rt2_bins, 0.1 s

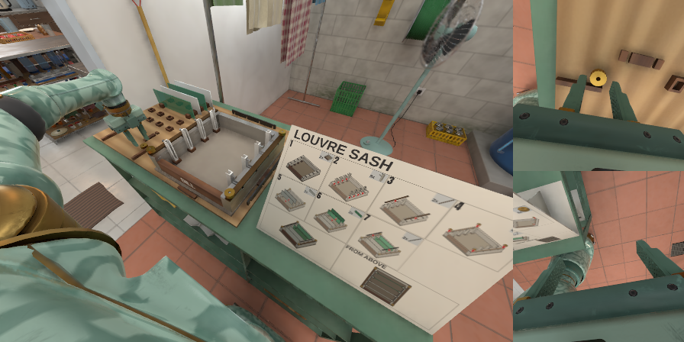R 401 -363 1058, -1 -1 -100, -1 -100 1, 110. L 408 717 814, 1 0 -100, 100 -1 1, 37. Base. Head 32 49. Camera 189 41 1244, 56 34 -75, 52 -85 0

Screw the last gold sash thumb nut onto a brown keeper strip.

0 128 128 128 128 128 128 0 128 129 122 128 130 128 170 128 128 128 128 128
